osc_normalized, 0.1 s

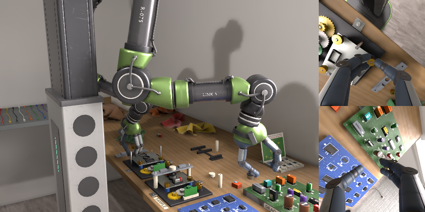R 329 -364 948, 36 -20 -91, 76 -51 41, 37, tips 0 -28 145, 12 27 146, -12 26 146. L 152 196 843, 0 -1 -100, -51 86 -1, 9, tips 0 14 145, 12 -11 147, -12 -12 147. Base. Camera -331 -967 1330, 46 86 -22, 88 -47 -2

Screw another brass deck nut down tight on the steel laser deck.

[0.000, 0.000, 0.000, 0.000, 0.000, 0.000, 0.42, 0.000, 0.000, 0.000, 0.000, 0.000, 0.000, 0.000, 0.000, 0.000, 0.001, 0.003, 0.000, 0.004, 0.004, -0.093, 1.00, 0.000, 0.000, 0.000, 0.000, 0.000, 0.000, 0.000, 0.000, 0.000, 0.000, 0.000, 0.000]
